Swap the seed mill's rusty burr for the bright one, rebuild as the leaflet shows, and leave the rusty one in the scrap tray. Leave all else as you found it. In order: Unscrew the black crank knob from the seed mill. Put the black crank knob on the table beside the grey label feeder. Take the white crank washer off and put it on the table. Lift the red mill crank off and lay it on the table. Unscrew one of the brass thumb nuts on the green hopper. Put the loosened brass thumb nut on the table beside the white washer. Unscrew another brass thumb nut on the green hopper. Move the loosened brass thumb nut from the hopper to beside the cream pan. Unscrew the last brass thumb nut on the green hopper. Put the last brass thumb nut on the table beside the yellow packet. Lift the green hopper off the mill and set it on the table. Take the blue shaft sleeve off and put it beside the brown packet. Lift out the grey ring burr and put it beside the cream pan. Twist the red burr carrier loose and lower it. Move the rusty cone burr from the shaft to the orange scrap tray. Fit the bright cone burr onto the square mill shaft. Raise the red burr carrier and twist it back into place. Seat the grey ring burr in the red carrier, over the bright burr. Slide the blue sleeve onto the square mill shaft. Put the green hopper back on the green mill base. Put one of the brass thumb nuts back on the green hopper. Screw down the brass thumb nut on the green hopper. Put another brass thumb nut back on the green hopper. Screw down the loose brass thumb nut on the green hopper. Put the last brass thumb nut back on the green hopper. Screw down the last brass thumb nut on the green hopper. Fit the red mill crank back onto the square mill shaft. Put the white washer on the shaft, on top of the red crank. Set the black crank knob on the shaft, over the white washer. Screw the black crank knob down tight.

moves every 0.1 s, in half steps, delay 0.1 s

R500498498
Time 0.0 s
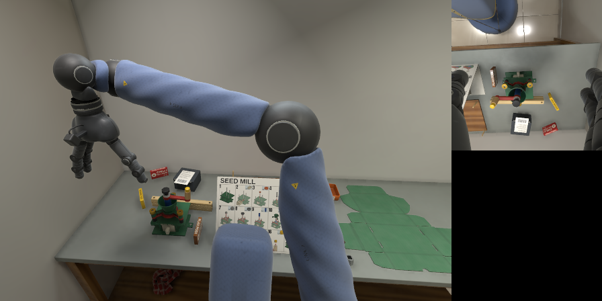C530 R419589364501600500402501518152t500408677i515590678m485590678e527545336

R500496498
R500492498e500494502
R499484496e500484500
R499476496e500476500
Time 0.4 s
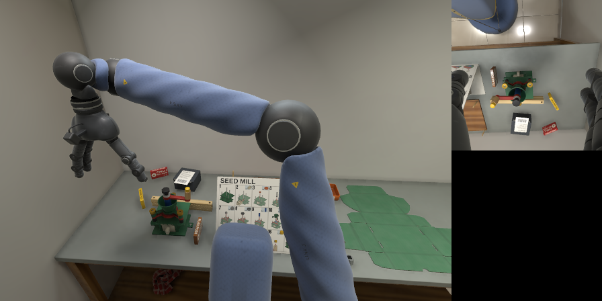C530 R419587364501600500402501518152t500408677i515590678m485590678e527543336

R499470496e500472502
R500464498e501466504
R500458498e501462504
R500452498e503462506
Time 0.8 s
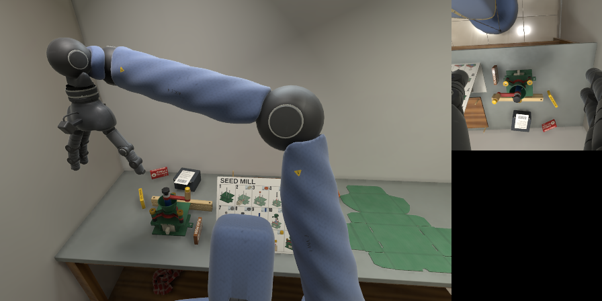C530 R419579364501600500402501518152t500408677i515590678m485590678e527536337

R500450498e503464508
R500452498e503462506
R500458498e500460502
R499460496e500460500
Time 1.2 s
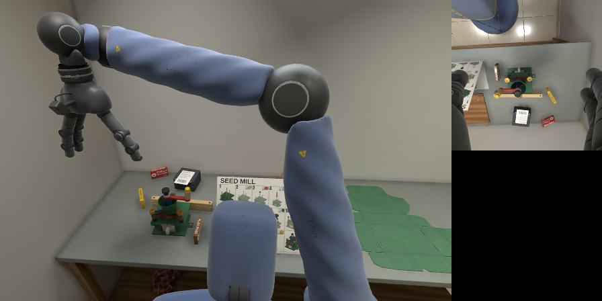C530 R419569364501600500402501518152t500408677i515590678m485590678e528527337

R499460496e500462502
R500458498e501462504
R500460498e500460502
R499460496e500460500
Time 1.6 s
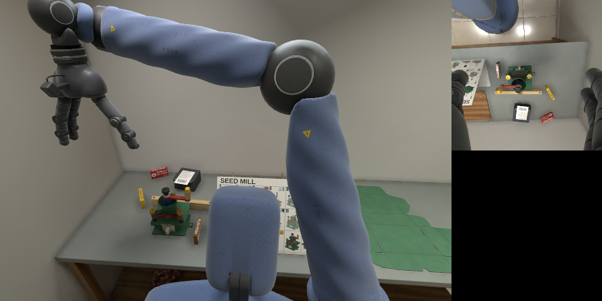C530 R419560364501600500402501518152t500408677i515590678m485590678e528518337

R499458496e500460502
R502458498e501460504
R502456498e501460504
R500456498e500460502
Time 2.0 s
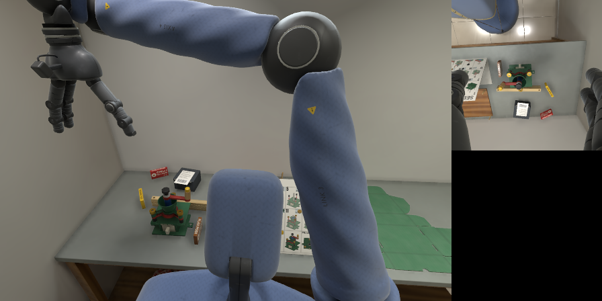C530 R420551364501600500402501518152t500408677i515590678m485590678e528509337

R499460496e500460500
R499462496e498462500
R500458498e501462504
R500456498e501460504
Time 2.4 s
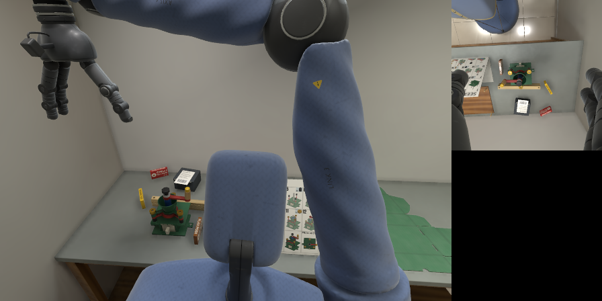C530 R419542364501600500402501518152t500408677i515590678m485590678e528500337

R500456498e500460502
R499458496e500462502
R499460496e500462502
R499460496e500462502
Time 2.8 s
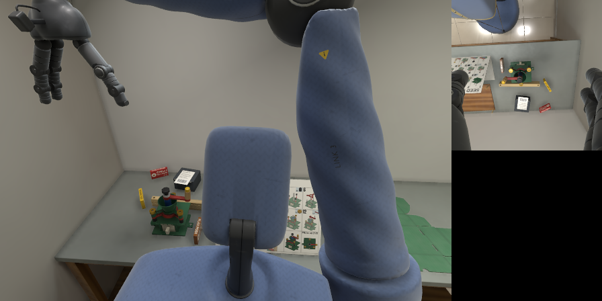C530 R419533364501600500402501518152t500408677i515590678m485590678e528491337

R500460498e500462502
R500462498e500462502
R499462496e500462502
R499460496e501462504
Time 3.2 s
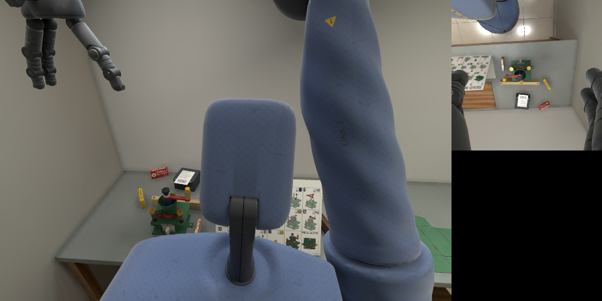C530 R419524364501600500402501518152t500408677i515590678m485590678e528482337

R500456498e501462504
R500458498e500462502
R501460496e500462502
R501460496e500462502
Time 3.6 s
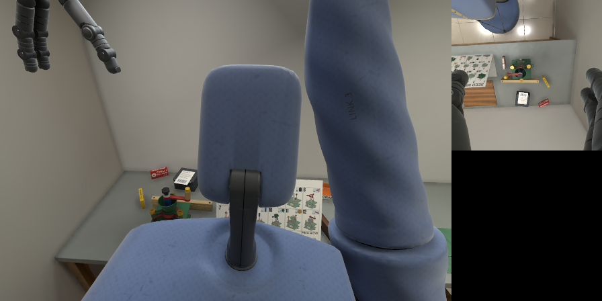C530 R419516364501600500402501518152t500408677i515590678m485590678e528473337

R500460498e501462504
R500460498e499462504
R499460496e500460502
R499462496e498460498
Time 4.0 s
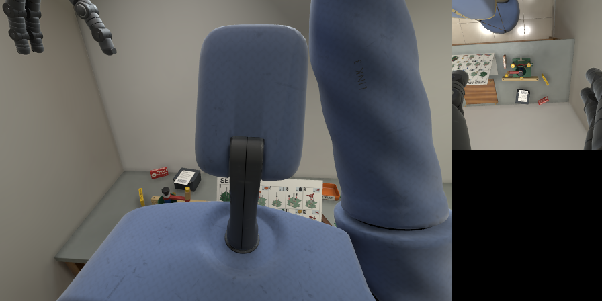C530 R419507364501600500402501518152t500408677i515590678m485590678e528465337

R499468496e496460497
R499476496e496470499
R500484498e498484502
R500492498e501494504
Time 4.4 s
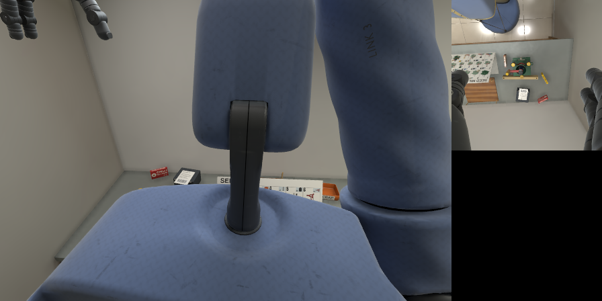C530 R419502364501600500402501518152t500408677i515590678m485590678e527458336

Re501500504
hold
hold
hold
hold
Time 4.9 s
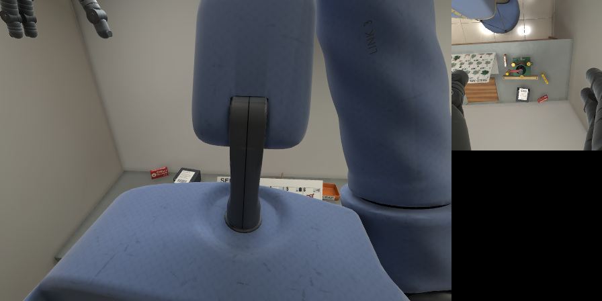C530 R419502364501600500402501518152t500408677i515590678m485590678e527457336

E498510
E494535
E490562
E488577
E489570
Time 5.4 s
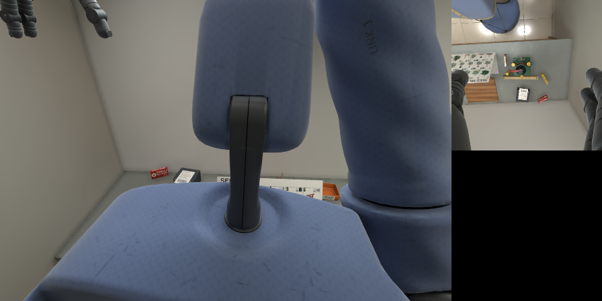C530 R419502364501600500402501518152t500408677i515590678m485590678e527457336

hold
hold
hold
hold
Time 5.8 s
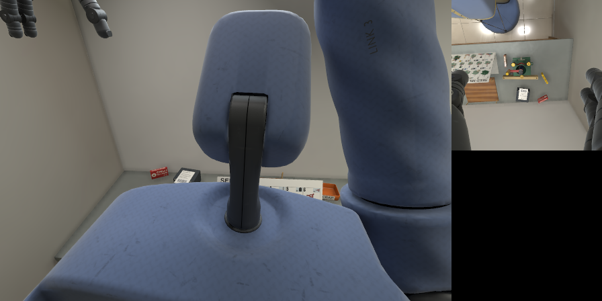C530 R419502364501600500402501518152t500408677i515590678m485590678e527457336

hold
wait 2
R515498517t500506500i500494500m500494500e508494490
R532498541t500512500i500488500m500488500e520490488
R545496557e524490489
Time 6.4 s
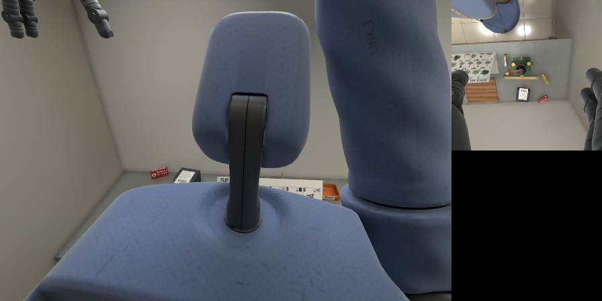C530 R422502367501600500402501518152t500411677i515587679m485587679e529456335

R550496560t500510499i500490499m500490499e527494501
R531496535t500507499i500489499m500489499
R510498508t500506500i500489500m500489500
R497498496t500506500i500488500m500488500
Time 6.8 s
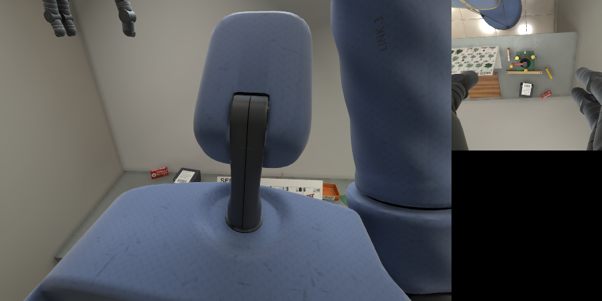C530 R430501378501600500402501518125t500424676i515572678m485572678e533455335

Rt500507500i500487500m500487500
Rt500508500i500488500m500488500
Rt500508500i500488500m500488500
Rt500508500i500488500m500488500
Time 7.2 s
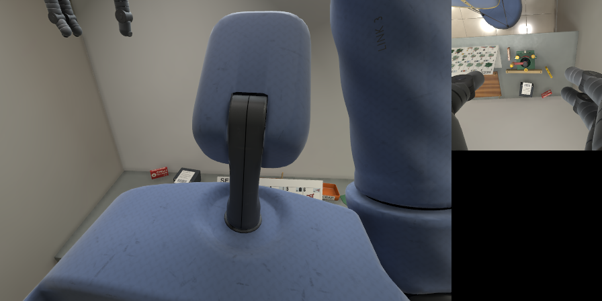C530 R430501377501600500402501518103t500432677i515558678m485558678e533455335

R499496496t500509500i500488500m500488500
R499496494t500509500i500488500m500488500
Rt500510500i500488500m500488500
Rt500510500i500488500m500488500
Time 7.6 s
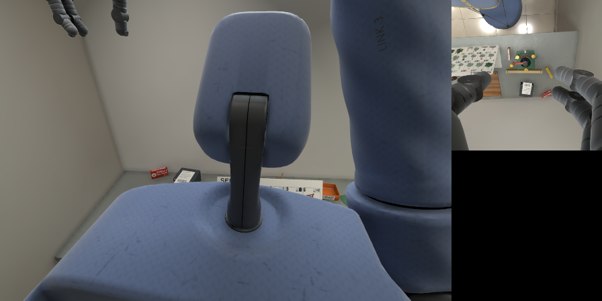C530 R430501377501600500402501518079t500443677i515544678m485544678e533455335

Rt500511500i500488500m500488500
Rt500512500i500490500m500490500
R500500498500502500500t500512500i500495500m500495500
R499502496498508500500t500512500i500496500m500496500
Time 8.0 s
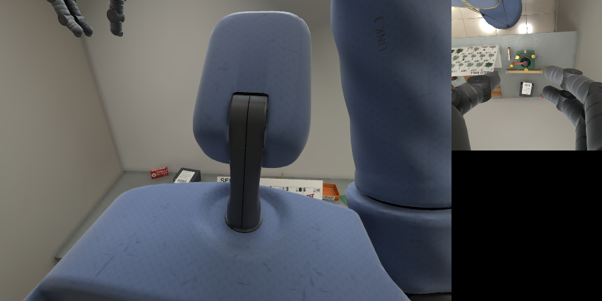C530 R430501377501600500402501519052t500456677i515531678m485531678e533455335

R499504494496514501500t500512500i500498500m500498500
R499508496494520501500t500505499i500494499m500494499
R499510496490526500500t500501500i500499500m500499500
R497512496488532500500t500505499i500496499m500496499
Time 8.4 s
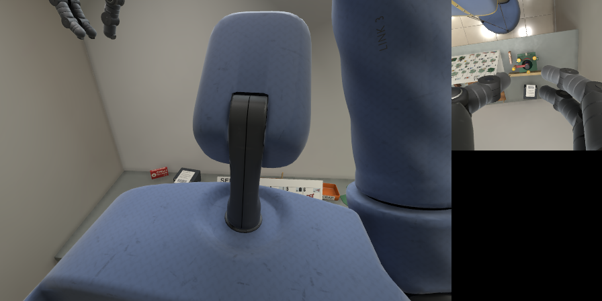C530 R430503377500600496405502531037t500467676i515527678m485527678e535455336

R497516496486538501500t500517495i500490497m500490497
R495520497486546499500t500503500i500502500m500502500
R494520499483552497500
R494522499481556497500i500507502m500507502
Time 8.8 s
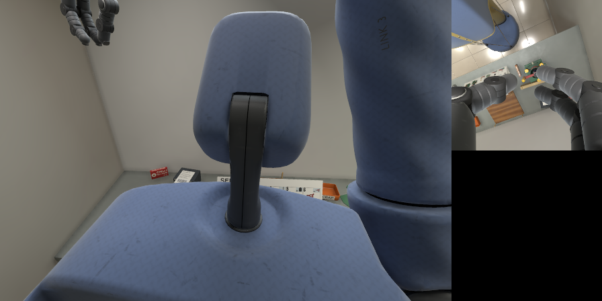C530 R429507377499599485420508559025t500476675i515523676m485523676e538456339

R493526505481560495500
R492528510480566493500
R490532512479572494500
R491536516478576492500
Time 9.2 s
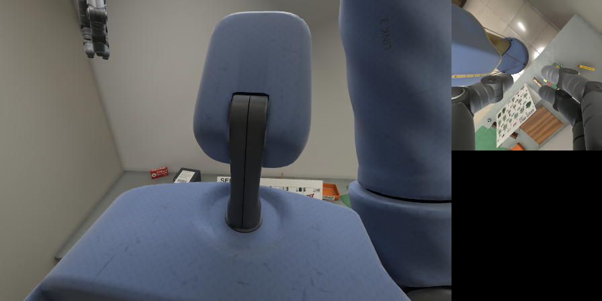C530 R427514378493596472458522588035t500470676i515528678m485528678e543457344

R492538524477578488500
R493542530477580486500
R494548536477584484500
R498554541478586482500
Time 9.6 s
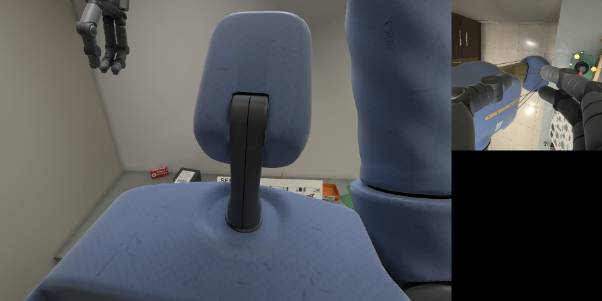C530 R425523384482591463518540590035t500470676i515528678m485528678e549460350

R503558546478588482500
R507564550478590480500
R514570554479588477500
R521574557479588475500
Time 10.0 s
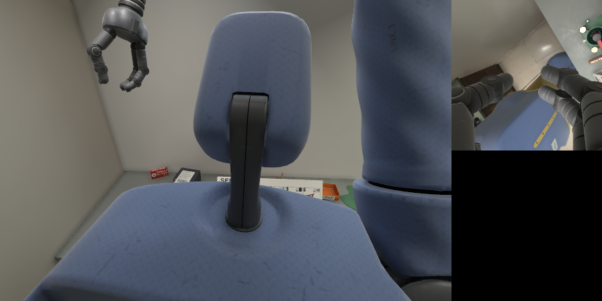C530 R426537395471588462575545548035t500470676i515528678m485528678e556462354

R529576558481588475500
R540582560483588475500e532512520
R547582556485586474500e533514522
R555584555485584472500
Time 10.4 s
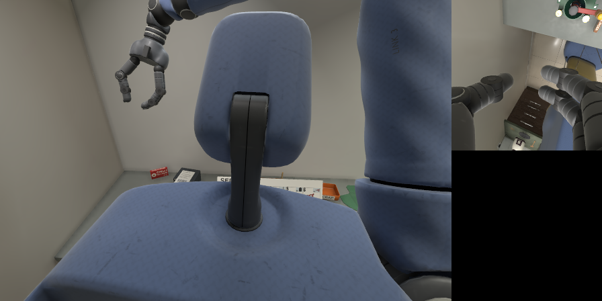C530 R434555409465589470593531482035t500470676i515528678m485528678e564465360

R563584551487582472500
R566580547491578473500e523512516
R571578542493574473500
R576576537493572473500
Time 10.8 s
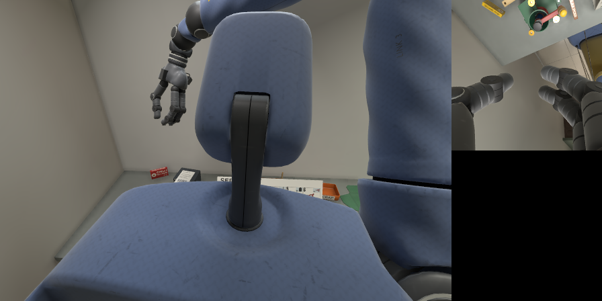C530 R449574421468593481568508427035t500470676i515528678m485528678e570469364

R579570532495568474500e519512515
R580564526498562476500e519514517
R577560522500558476500e515512514
R574554517500552478500e510512512
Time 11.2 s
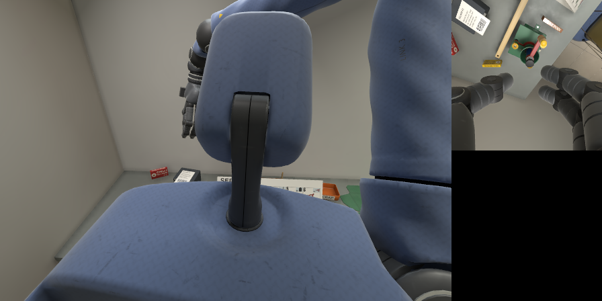C530 R467590428479597491524496403035t500470676i515528678m485528678e575472368

R569544511500546480500e510510512
R565538508503542481500e508508511
R558532507503536483500e504508509
R552528505503530483500e502508510
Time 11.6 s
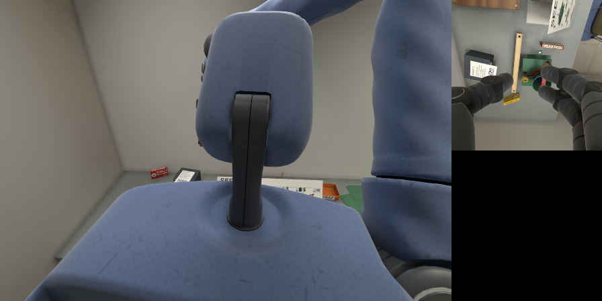C530 R483601431490599497488495401035t500470676i515528678m485528678e579474370

R543520502504526487500
R533516500502520489500
R524510500502514491500
R512506500501508494500
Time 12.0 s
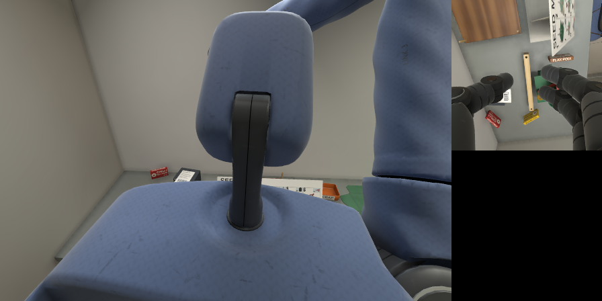C530 R493606432498600499470499405035t500470676i515528678m485528678e580475371

R504500499
hold
R497498496
hold
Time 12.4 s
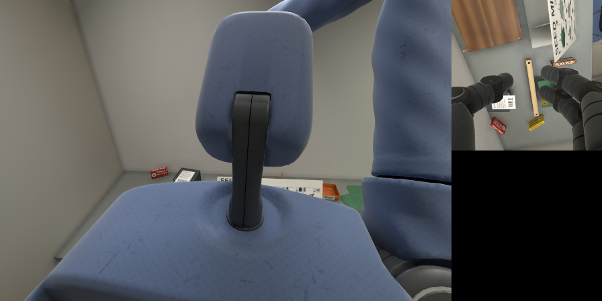C530 R495606432500600500467500406035t500470676i515528678m485528678e579475371

hold
hold
R496498499500502500500
R493498497
hold
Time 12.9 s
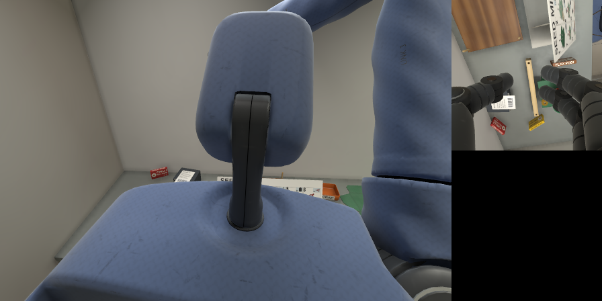C530 R495606432500600500466500406035t500470676i515528678m485528678e579475371

hold
hold
B499503500
B494510500
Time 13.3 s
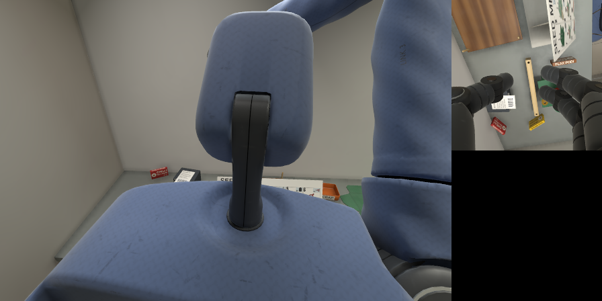C530 R494606432500600499466499406035t500470676i515528678m485528678e579475371

B488520500
B482531500
B477540500
B473546500
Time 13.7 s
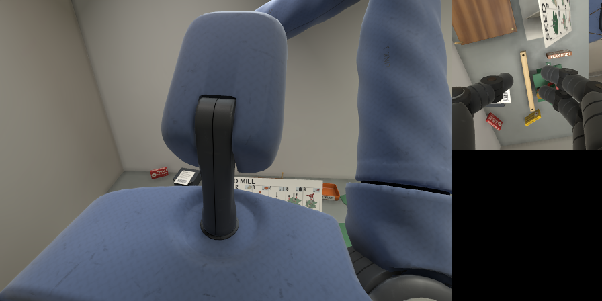C530 R480606427500600499467499406035t500470676i515528678m485528678e564474366

B470552500
B469554499
B470552500
B471551500
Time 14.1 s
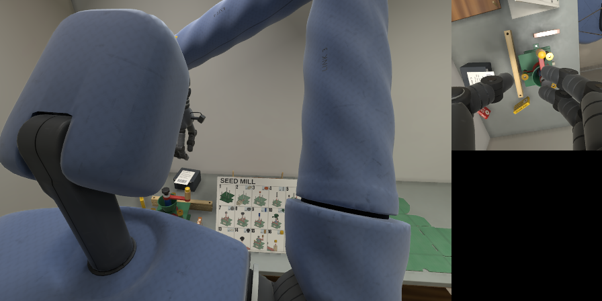C530 R454606418500600500466500406035t500470676i515528678m485528678e540475357

B473547500
B477539500
B483530500
B488521500
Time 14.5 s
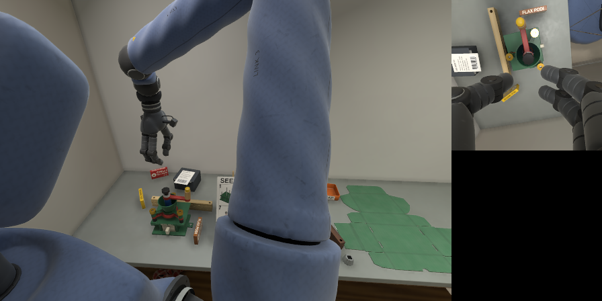C530 R435606411500600500466500406035t500470676i515528678m485528678e520475350

B494510500
hold
hold
hold
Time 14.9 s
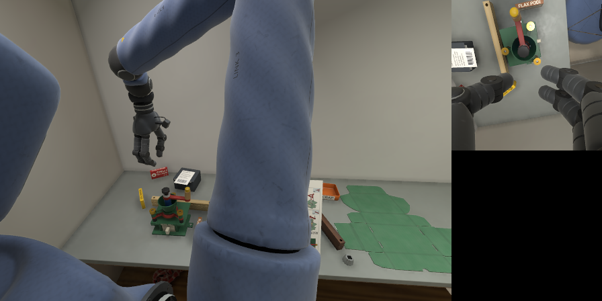C530 R433606411500600499466499406035t500470676i515528678m485528678e518475349

hold
hold
hold
hold
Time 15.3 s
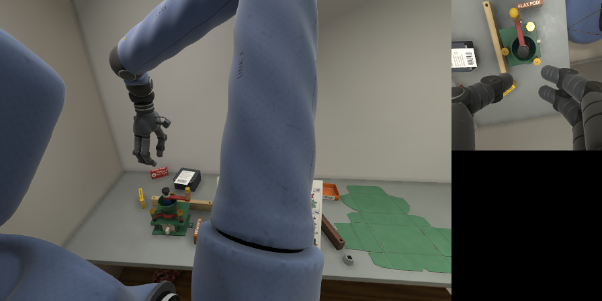C530 R433606410500600500466500406035t500470676i515528678m485528678e518475349

hold
R498510498
R498526500
R501548504
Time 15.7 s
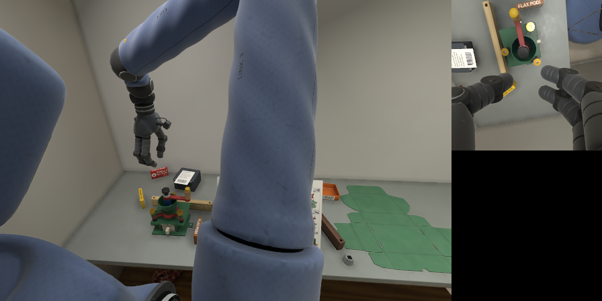C530 R433609411500600499466499406035t500470676i515528678m485528678e518476351

R503564506
R503578506e496538542
R503580506e493538540
R502568502
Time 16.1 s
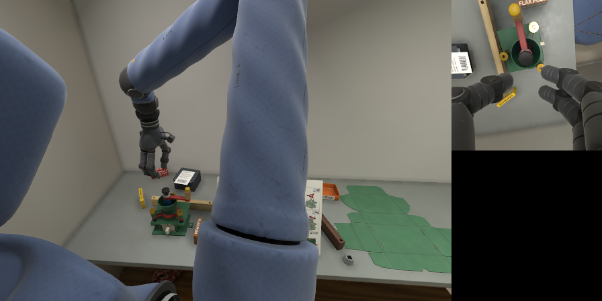C530 R434626412500600499466499406035t500470676i515528678m485528678e517484359

R502548500
R502532500
R500520500502500500500
R498508500
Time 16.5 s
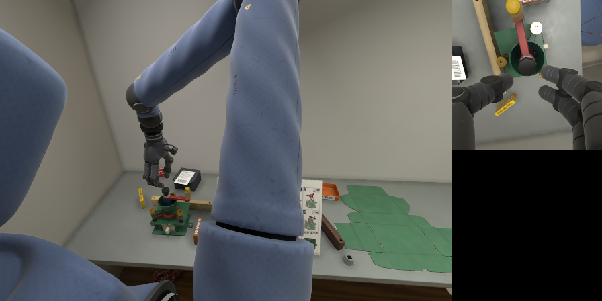C530 R435634413500600500466500406035t500470676i515528678m485528678e517489364

hold
hold
R499506496
R503516495
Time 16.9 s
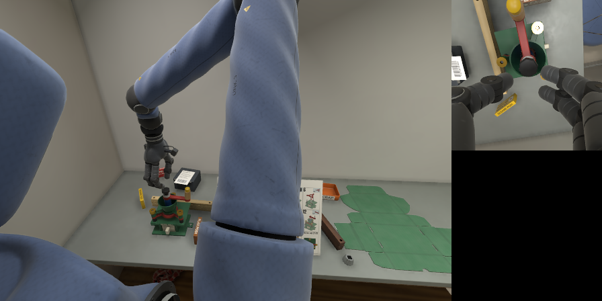C530 R435635413500600500466500406035t500470676i515528678m485528678e517489364

R505530495
R503540495e498522521
R501538496e494520520
R497530496e495520517
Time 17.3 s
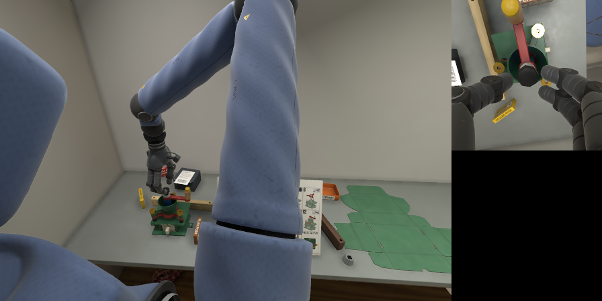C530 R436643412500600500466500406035t500470676i515528678m485528678e516493368

R497522496e499518514
R498514498e500512510
hold
R498500498
